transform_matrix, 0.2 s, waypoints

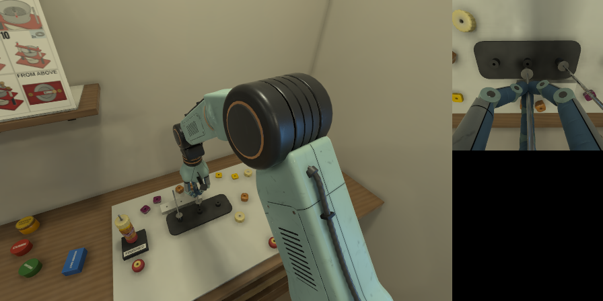R 511 65 145, 1 1 -100, 50 87 1, 0, tips 0 -8 146, 7 4 147, -8 4 147. Base. Camera 47 172 695, 71 -35 -61, -44 -90 0
matrix: -0.865 0.501 0.006 0.511 0.501 0.865 0.005 0.065 -0.003 0.008 -1.000 0.145; gripper: 0.000; thumb: 0.000 -0.008 0.146; index: 0.007 0.004 0.147; middle: -0.008 0.004 0.147
base: 0.000 0.000 0.000

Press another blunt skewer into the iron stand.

matrix: -0.862 0.508 0.001 0.510 0.508 0.861 0.009 0.065 0.003 0.008 -1.000 0.144; thumb: 0.000 -0.002 0.144; index: -0.001 -0.001 0.142; middle: 0.000 0.000 0.142
